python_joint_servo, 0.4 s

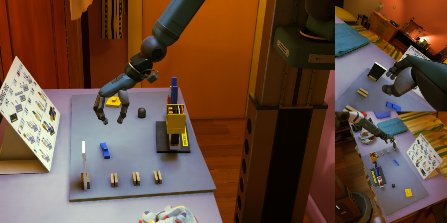R joints 79 56 89 -4 14, 214 -647 211, 15 -3 -99, 1 -100 3, 26, tips 15 26 124, 24 66 125, 6 68 125. Torso joints 835. Base. Camera 1461 -638 885, -88 11 -46, 10 99 4
arm.servo_j([1.371, 0.975, 1.549, -0.077, 0.237])
arm.gripper.move(0.026)
arm.move_thumb(0.015, 0.026, 0.124)
arm.move_index(0.024, 0.066, 0.125)
arm.move_middle(0.006, 0.068, 0.125)
torso.move(0.835)
base.move(0.000, 0.000, 0.000)

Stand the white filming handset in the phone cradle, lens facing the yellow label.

arm.servo_j([1.342, 1.204, 1.090, 0.186, 0.222])
arm.move_thumb(0.015, 0.026, 0.125)
arm.move_index(0.024, 0.067, 0.126)
arm.move_middle(0.006, 0.067, 0.125)
